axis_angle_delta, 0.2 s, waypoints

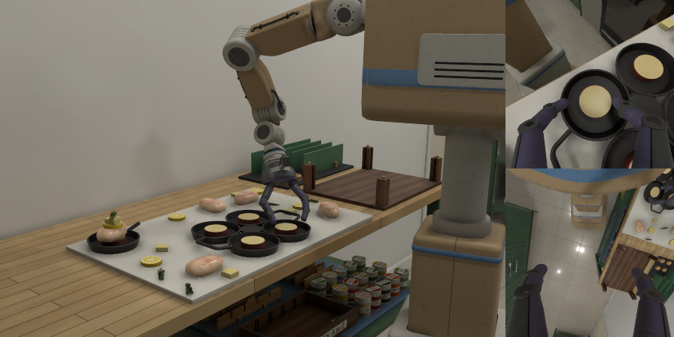R 282 29 536, 0 0 -100, 0 100 0, 126, tips 0 -74 146, 0 74 147. L 6 422 54, -44 -42 -79, -69 72 0, 67, tips 0 42 146, 0 -41 147. Base. Camera -1359 -126 544, 88 42 -24, 43 -90 0

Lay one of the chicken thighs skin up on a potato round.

right position: 0.1 0.0 0.0; rotation: 0.83 -0.55 -0.03 0.1
left position: 9.5 -2.2 2.0; rotation: 0.60 -0.69 -0.40 12.3; gripper: 7.2; thumb: 0.0 0.3 0.0; index: 0.0 -0.3 0.0
base: 0.0 0.0 0.0
